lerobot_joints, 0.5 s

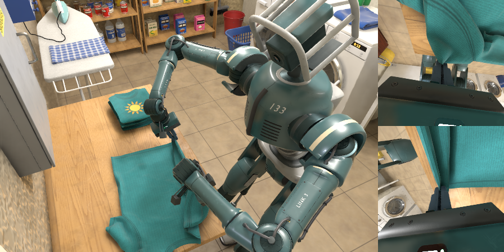R joints 88 65 -111 115 -83 84 -36, 309 -293 50, -37 1 -93, 93 -10 -37, 4. L joints 74 25 -87 103 -79 95 73, 318 56 83, -45 0 -89, -8 -100 4, 3. Torso joints 382. Base. Camera 622 536 928, -31 -67 -68, -91 42 0
{"right_j1.pos": 88.5, "right_j2.pos": 65.5, "right_j3.pos": -110.5, "right_j4.pos": 115.3, "right_j5.pos": -83.2, "right_j6.pos": 84.2, "right_j7.pos": -36.2, "right_grip.pos": 3, "left_j1.pos": 73.8, "left_j2.pos": 25.5, "left_j3.pos": -87.1, "left_j4.pos": 103.2, "left_j5.pos": -79.2, "left_j6.pos": 95.2, "left_j7.pos": 73.2, "left_grip.pos": 2, "t1.pos": 382.1, "forward.pos": 0.0, "left.pos": 0.0, "turn_left.pos": 0.0}

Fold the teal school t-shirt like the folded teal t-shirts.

{"right_j1.pos": 88.0, "right_j2.pos": 69.3, "right_j3.pos": -111.1, "right_j4.pos": 121.6, "right_j5.pos": -88.9, "right_j6.pos": 81.1, "right_j7.pos": -32.9, "right_grip.pos": 5, "left_j1.pos": 72.8, "left_j2.pos": 28.0, "left_j3.pos": -88.0, "left_j4.pos": 112.3, "left_j5.pos": -82.1, "left_j6.pos": 92.5, "left_j7.pos": 79.3, "left_grip.pos": 5, "t1.pos": 382.1, "forward.pos": 0.0, "left.pos": 0.0, "turn_left.pos": 0.0}
